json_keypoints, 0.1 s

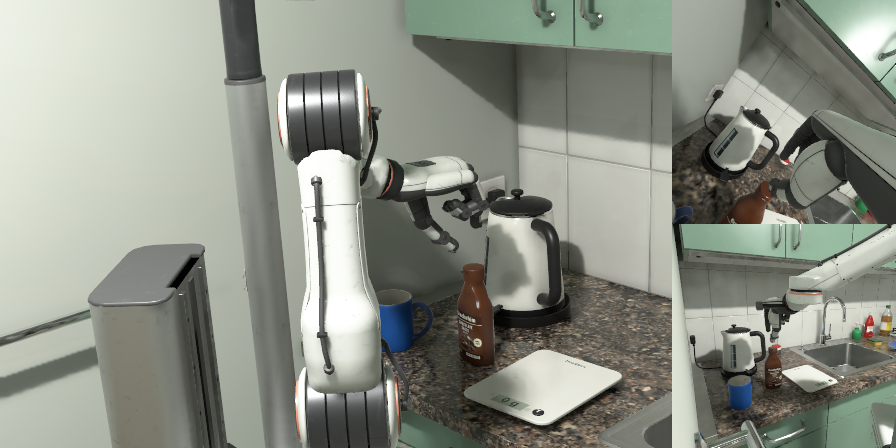R 196 565 241, 37 29 -88, 69 55 48, 21, tips 21 37 177, 22 96 178, 9 62 105, -14 57 94, -31 55 85. Camera 226 -1113 793, -14 94 -30, 99 12 -8
{"arm": {"points": [150.7, 530.0, 346.2, 181.6, 554.2, 231.0, 209.7, 576.5, 250.4], "thumb": [21.1, 36.9, 177.0], "index": [21.8, 96.0, 177.9], "middle": [9.0, 61.8, 105.4], "ring": [-14.0, 57.0, 94.1], "little": [-30.6, 55.3, 84.5]}}

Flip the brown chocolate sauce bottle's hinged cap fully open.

{"arm": {"points": [149.0, 519.2, 326.9, 176.1, 538.2, 209.7, 204.8, 560.9, 227.1], "thumb": [20.9, 37.0, 177.0], "index": [21.5, 96.4, 177.9], "middle": [8.9, 61.7, 105.5], "ring": [-14.0, 57.0, 94.3], "little": [-30.3, 55.4, 84.6]}}
